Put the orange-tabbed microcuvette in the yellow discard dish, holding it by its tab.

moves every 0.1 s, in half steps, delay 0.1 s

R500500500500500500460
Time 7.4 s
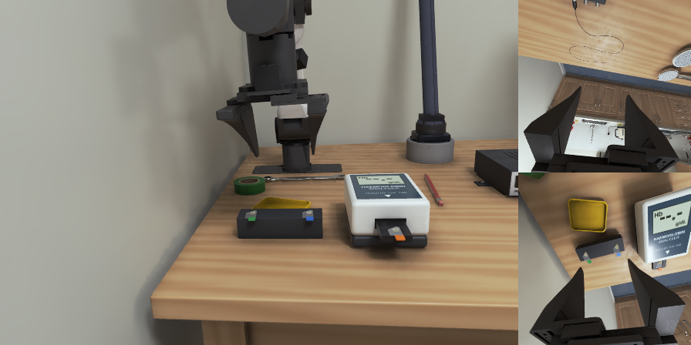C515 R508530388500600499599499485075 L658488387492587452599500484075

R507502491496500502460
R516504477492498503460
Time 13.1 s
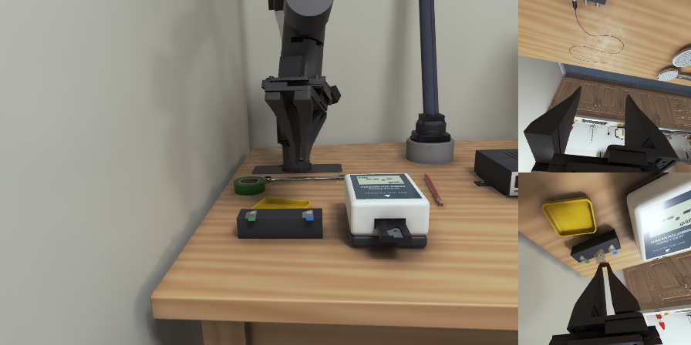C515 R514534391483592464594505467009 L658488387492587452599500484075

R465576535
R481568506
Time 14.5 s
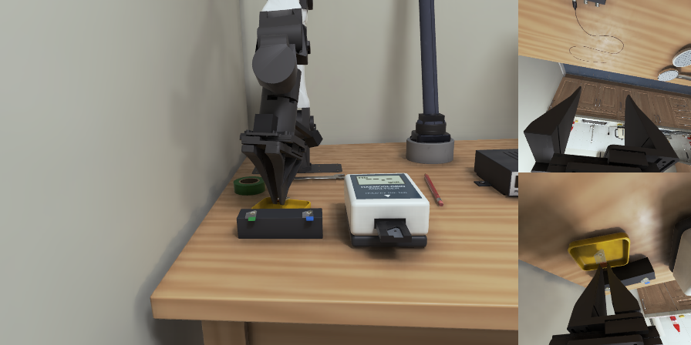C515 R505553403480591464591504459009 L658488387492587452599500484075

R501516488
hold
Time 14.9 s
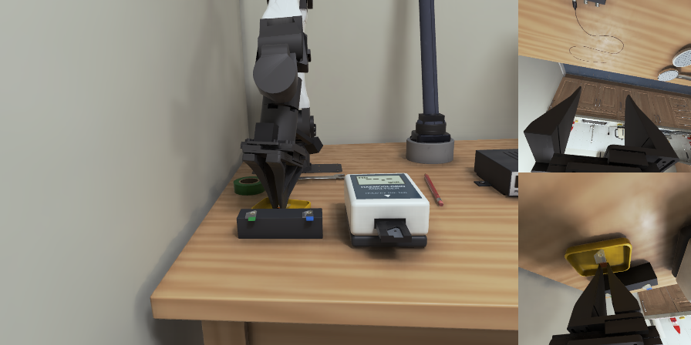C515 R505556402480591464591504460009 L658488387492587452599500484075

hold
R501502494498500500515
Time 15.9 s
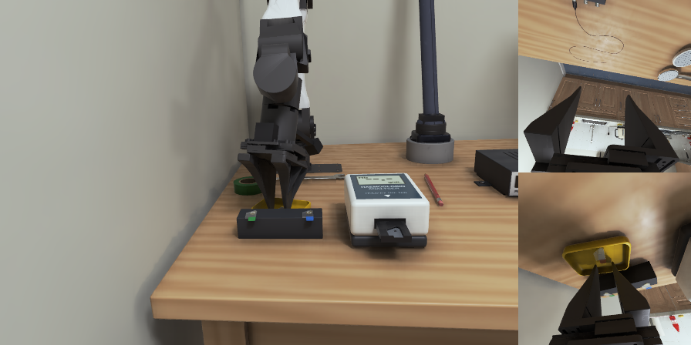C515 R505555401480590463591504460024 L658488387492587452599500484075

R511402529
R512394541
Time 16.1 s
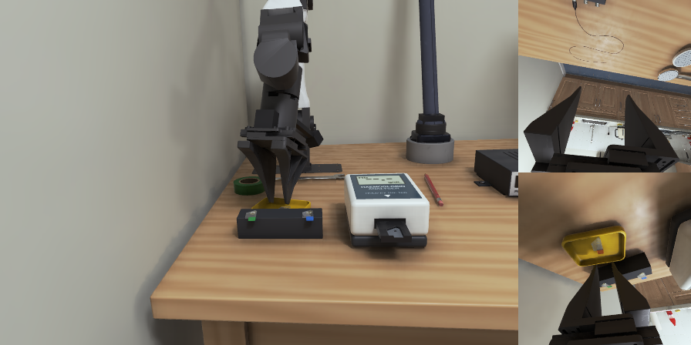C515 R505551401480590460592503460024 L658488387492587452599500484075

R514404549
R511420553
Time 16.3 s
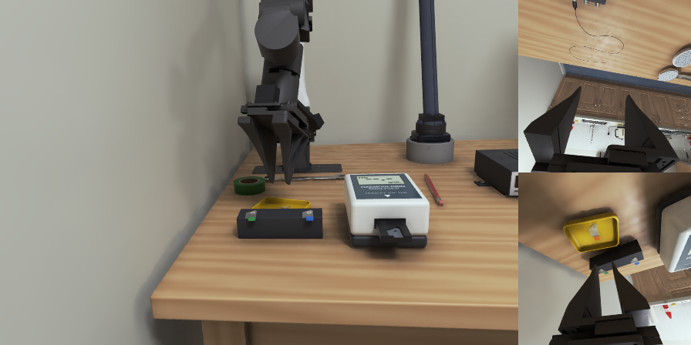C515 R506541400480588457592502460024 L658488387492587452599500484075

R510452549
R504478541
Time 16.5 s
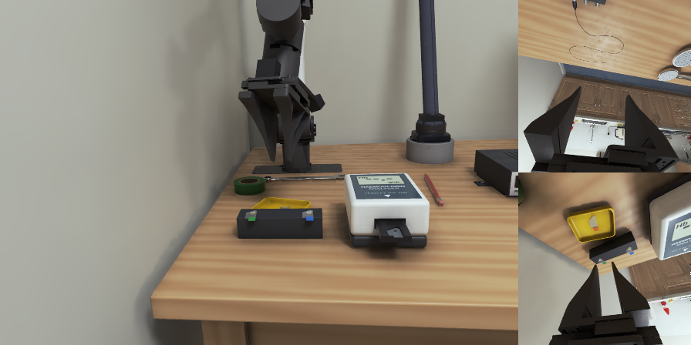C515 R507533402480588457592502460024 L658488387492587452599500484075

hold
R500500520
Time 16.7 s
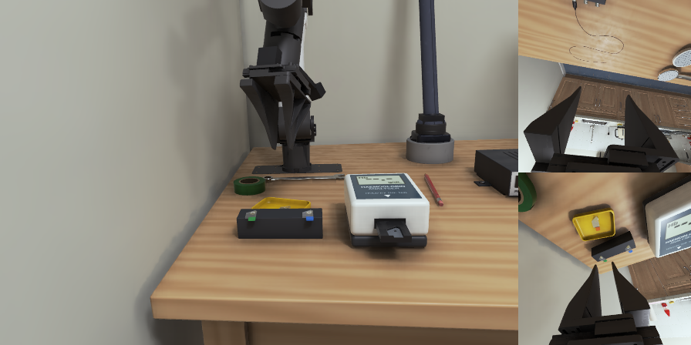C515 R508531404480589459592502460024 L658488387492587452599500484075

hold
hold
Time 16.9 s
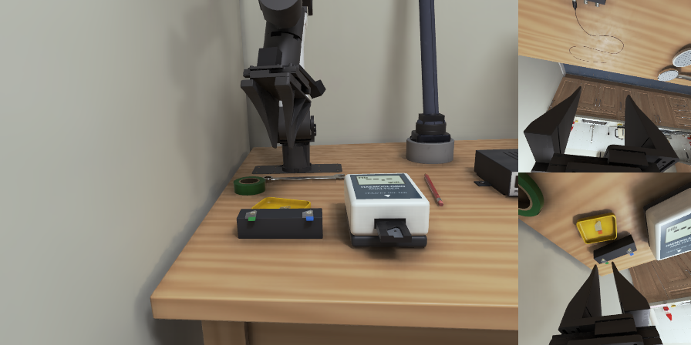C515 R508531406480590462592503460024 L658488387492587452599500484075

hold
hold
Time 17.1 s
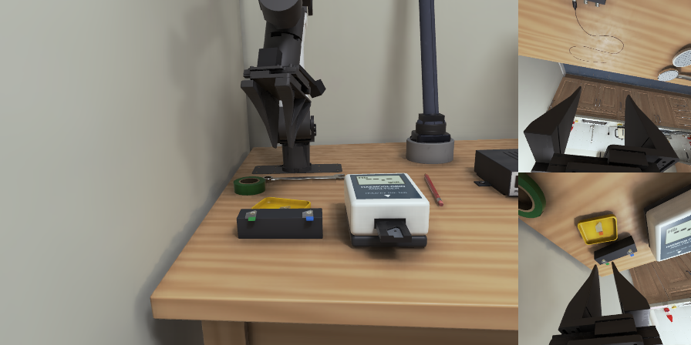C515 R508531406480590462592503460024 L658488387492587452599500484075

hold
hold
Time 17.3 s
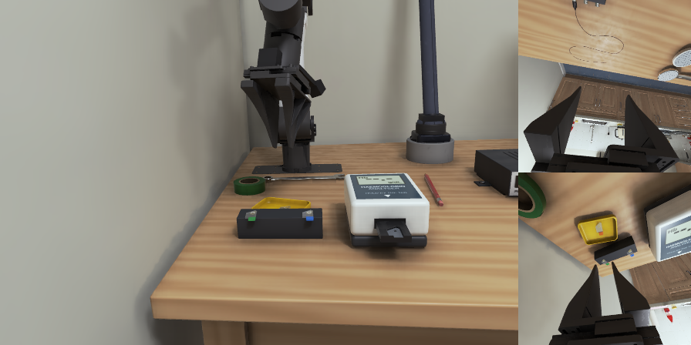C515 R508531407480591462592503460024 L658488387492587452599500484075

hold
hold
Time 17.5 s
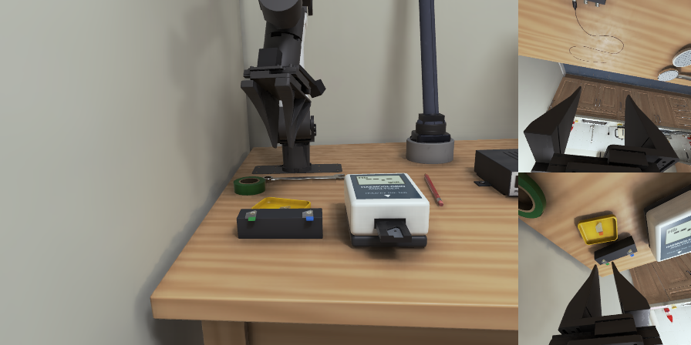C515 R508531407480591462592503460024 L658488387492587452599500484075

hold
hold
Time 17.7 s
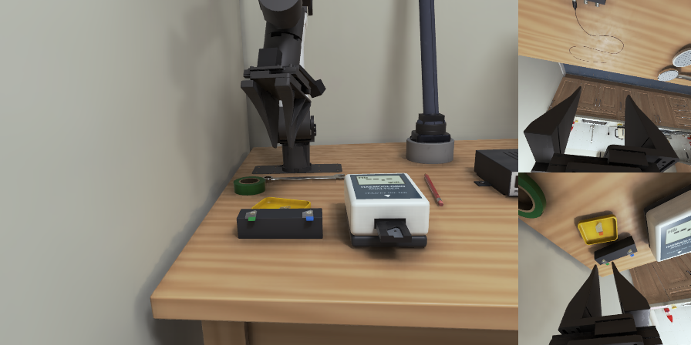C515 R508531407480591462592503460024 L658488387492587452599500484075

done
